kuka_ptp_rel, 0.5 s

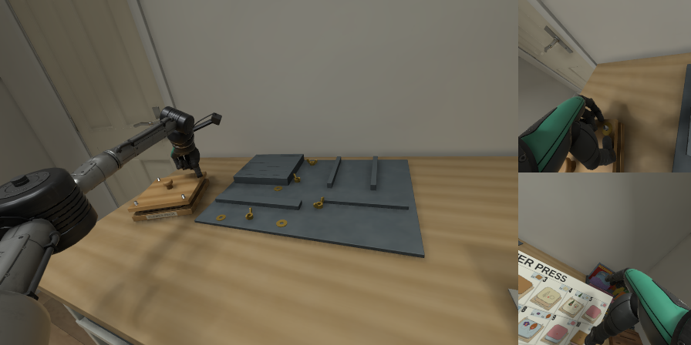R joints 134 84 -54 118 -94 91 -147, 449 -341 338, 43 0 -90, 90 0 43, 96, tips 15 -12 123, 21 106 124, 4 106 125, -13 107 122, -28 104 102. L joints 126 67 -105 53 66 -72 52, 600 675 44, -1 -1 -100, -44 -90 1, 17, tips 17 -24 107, 17 -69 108, 6 -43 70, -10 -40 61, -21 -39 55. Torso joints 112. Base. Head 39 11. Camera 217 59 331, 67 62 -42, 60 -78 -20

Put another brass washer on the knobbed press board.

L: PTP_REL {A1 2.67, A2 -1.87, A3 1.90, A4 -2.95, A5 -0.67, A6 -3.38, A7 -3.15}
L: GRIP(17.1)
L: SET_middle({middle_x 0.0, middle_y 0.0, middle_z 1.1})
L: SET_ring({ring_x 0.2, ring_y 0.7, ring_z 2.4})
L: SET_little({little_x -1.0, little_y -0.3, little_z 3.1})
